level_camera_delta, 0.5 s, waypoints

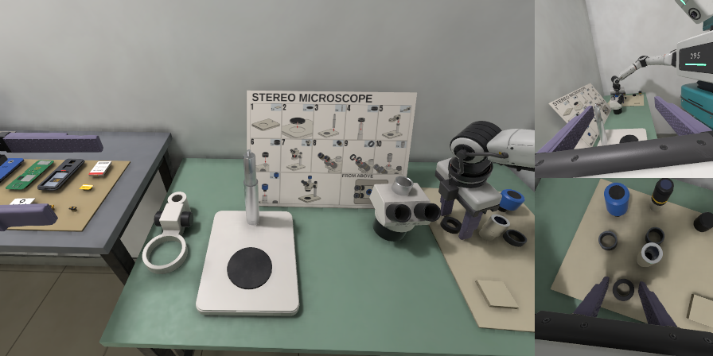R 466 504 406, 33 94 5, 12 1 -99, 62. L -252 212 249, 99 7 11, 11 -1 -99, 128. Base. Camera 1246, 0 66 75, 100 0 0

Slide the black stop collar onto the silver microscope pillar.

R499501500500500500469 L500500500 B500500500
